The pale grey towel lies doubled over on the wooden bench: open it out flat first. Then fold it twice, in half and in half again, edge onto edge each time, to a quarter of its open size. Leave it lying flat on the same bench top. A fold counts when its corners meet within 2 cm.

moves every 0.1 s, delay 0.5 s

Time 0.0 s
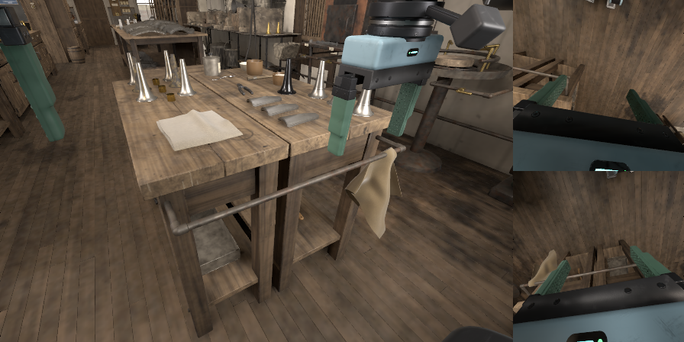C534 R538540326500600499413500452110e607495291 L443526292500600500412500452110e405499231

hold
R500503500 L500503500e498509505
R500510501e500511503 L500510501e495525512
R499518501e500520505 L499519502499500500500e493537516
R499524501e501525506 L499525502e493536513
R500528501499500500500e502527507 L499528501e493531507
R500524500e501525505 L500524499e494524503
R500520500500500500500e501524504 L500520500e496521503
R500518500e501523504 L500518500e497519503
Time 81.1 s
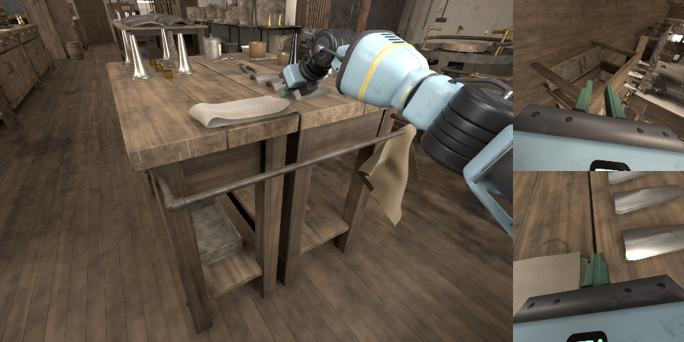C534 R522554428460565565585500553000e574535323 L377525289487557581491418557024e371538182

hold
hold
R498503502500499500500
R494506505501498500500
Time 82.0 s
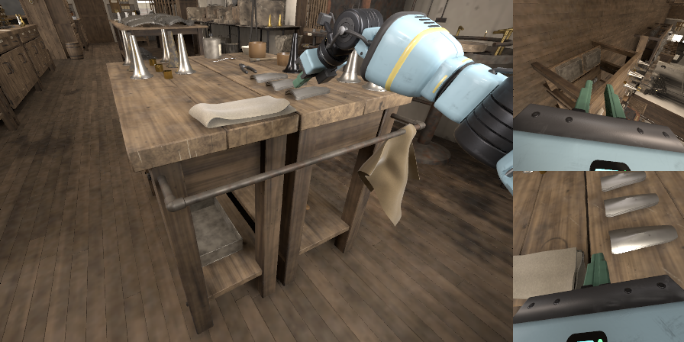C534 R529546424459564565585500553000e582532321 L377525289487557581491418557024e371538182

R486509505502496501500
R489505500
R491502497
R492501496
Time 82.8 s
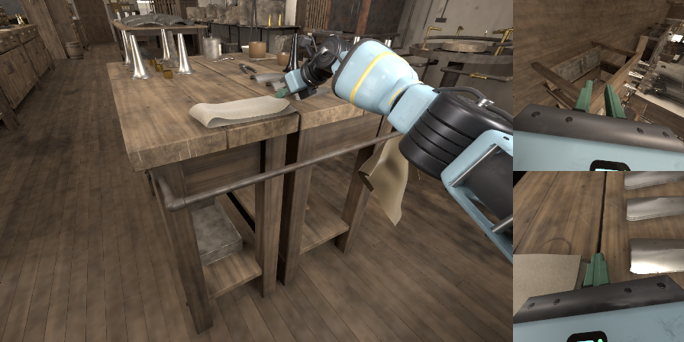C534 R517557431447559561576500566000e566538324 L377525289487557581491418557024e371538182

hold
hold
hold
R502499501
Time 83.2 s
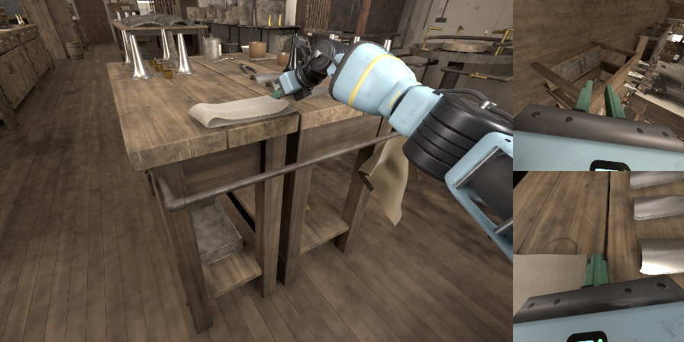C534 R514557429447559561576500565000e568539324 L377525289487557581491418557024e371538182

R505498502
R510496501499501500500
R516492500
R521487496500503499500
R523483491499505499500
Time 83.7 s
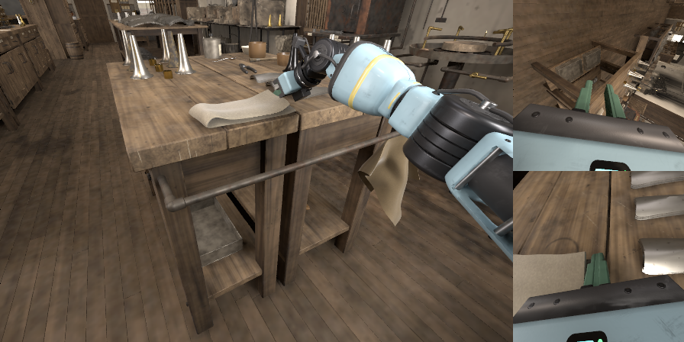C534 R514557429447559561576500565000e568539324 L377525289487557581491418557024e371538182

R523481487498505499500
R521481487499505499500e529489493
R516486490499504499500e520490495
R511491494
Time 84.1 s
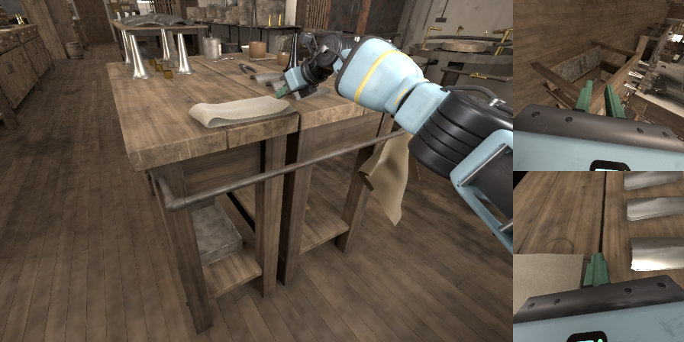C534 R519554429448559562577500564000e569537324 L377525289487557581491418557024e371538182

R505497497499501500500
hold
hold
hold
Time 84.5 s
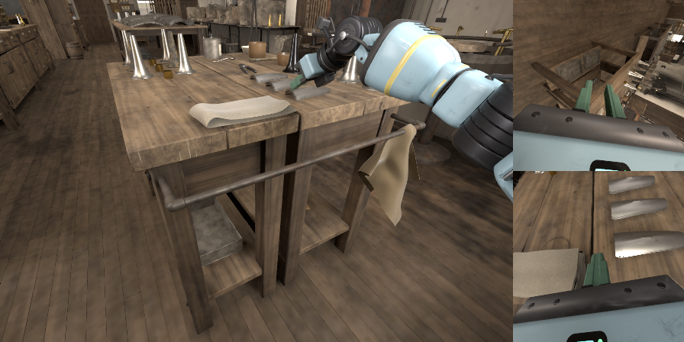C534 R528546424454561565582500558000e583534321 L377525289487557581491418557024e371538182

hold
hold
R500497493500500500540
R501494485
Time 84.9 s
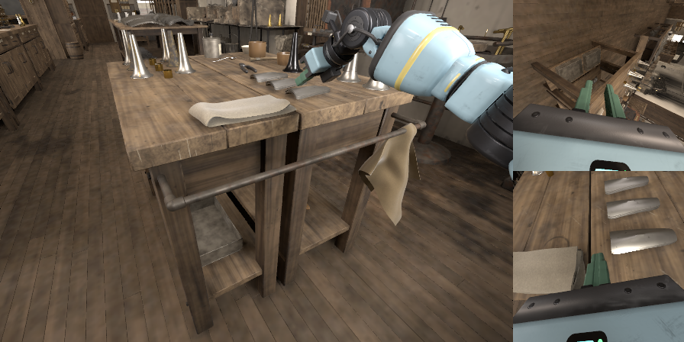C534 R530544423455562565582500557000e586532320 L378524288487557581491418557024e371537182

R503490474501501501500
R504487464502501501500
R504485458502501501500
R504484456501501502500
R503484457
R503486461501501501500
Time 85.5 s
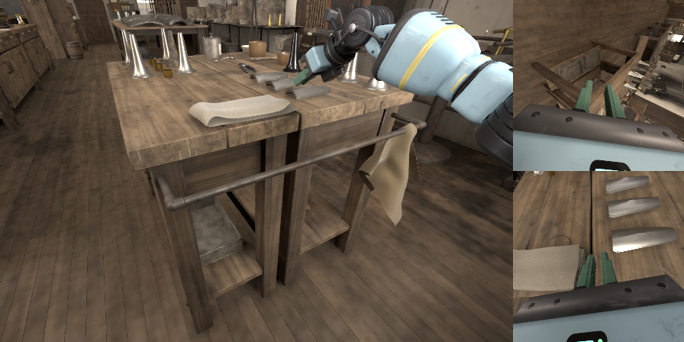C534 R531543419455562565582500557019e589532319 L378524288487557581491418557024e371537182

R502489470
R502493480e510498493
R501496491e505497496
Re502498498
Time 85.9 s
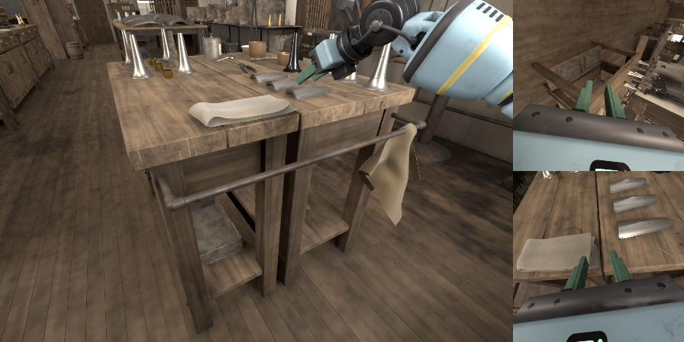C534 R532536402456559568584500555040e605532313 L378524288487557581491418557024e371537182

R500501500
hold
hold
hold
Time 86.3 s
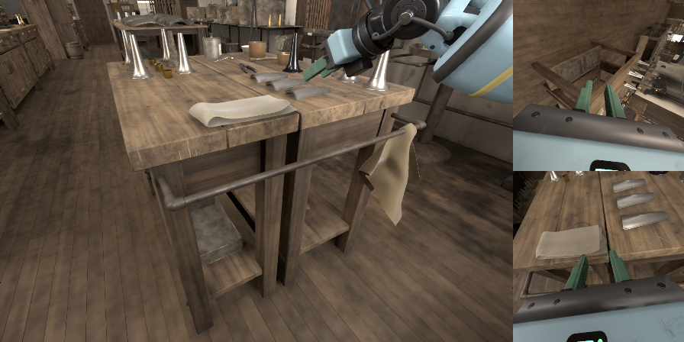C534 R533532389456558569584500554040e612532308 L378524289487557581491418557024e371538182

hold
hold
hold
hold
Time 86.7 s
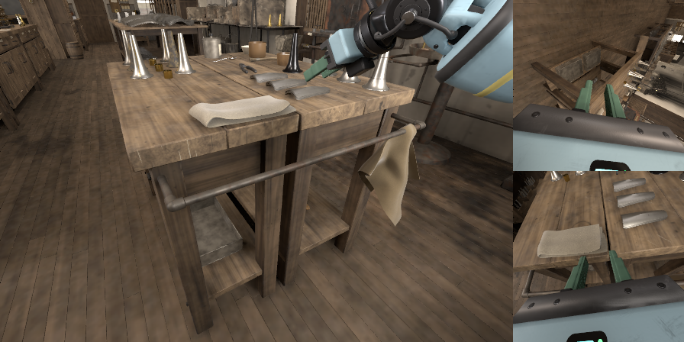C534 R533531388456558569584500554040e612532308 L377525289487557581491418557024e371538182

hold
hold
hold
hold
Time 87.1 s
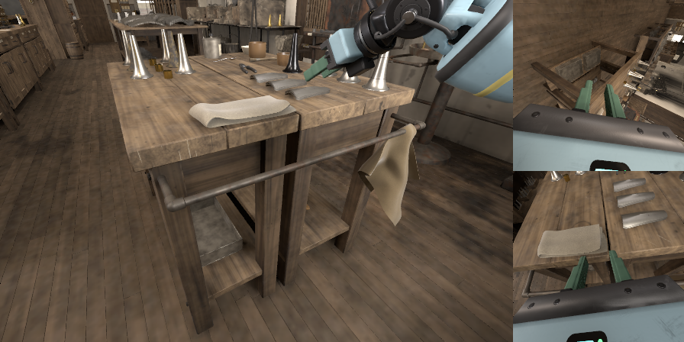C534 R533531388456558569584500554040e612532308 L377525289487557581491418557024e371538182

hold
hold
hold
hold
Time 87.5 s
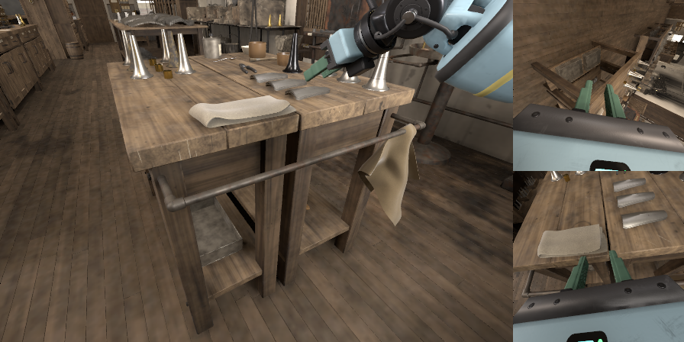C534 R533531388456558569584500554040e612532308 L377525289487557581491418557024e371538182

done
